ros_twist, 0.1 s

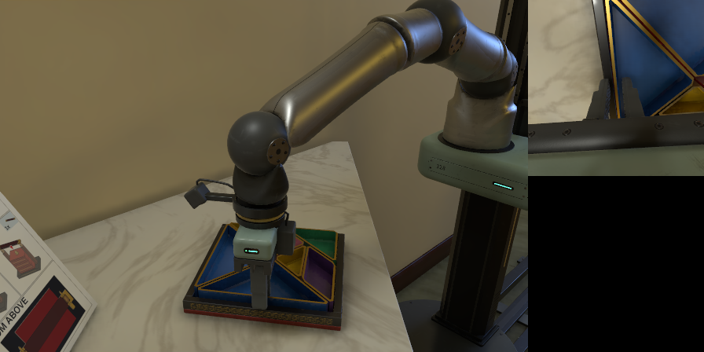R 745 40 38, 0 0 -100, -79 -61 0, 15. Camera 1093 437 449, -61 -68 -40, -74 67 -1

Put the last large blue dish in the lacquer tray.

twist: {linear: {x: -0.004, y: 0.002, z: 0.069}, angular: {x: 0.00, y: 0.00, z: 0.00}}
gripper: {position: 0.015}
